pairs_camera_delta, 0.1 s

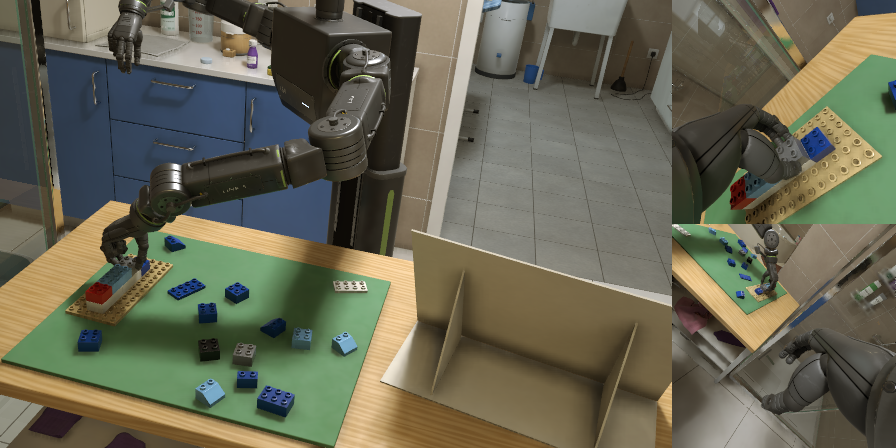R -485 -377 1616, -9 88 47, -12 46 -88, 53, tips 13 6 104, 20 72 106, 6 72 105, -8 34 55, -18 33 50. L -384 69 1258, -10 87 48, 96 22 -19, 26, tips 13 -18 104, 20 -57 105, 5 -57 105, -8 -35 47, -18 -35 43. Base. Camera 742, 9 -88 -47

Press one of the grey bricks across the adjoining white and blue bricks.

R: position x=+0 y=+0 z=+0 grip=-1 thumb thumb_x=+0 thumb_y=+0 thumb_z=+0 index index_x=+0 index_y=+0 index_z=+0 middle middle_x=+0 middle_y=+1 middle_z=+0 ring ring_x=+0 ring_y=+0 ring_z=+0 little little_x=+0 little_y=+0 little_z=+0 | L: position x=+0 y=+1 z=+1 rotation rx=+0.1 ry=+0.1 rz=-0.1 grip=-15 thumb thumb_x=+2 thumb_y=-25 thumb_z=-8 index index_x=-2 index_y=+12 index_z=-3 middle middle_x=+0 middle_y=+11 middle_z=-4 ring ring_x=+0 ring_y=+0 ring_z=+0 little little_x=+0 little_y=+0 little_z=+0 | base forward=+0 left=+0 turn_left=+0.0
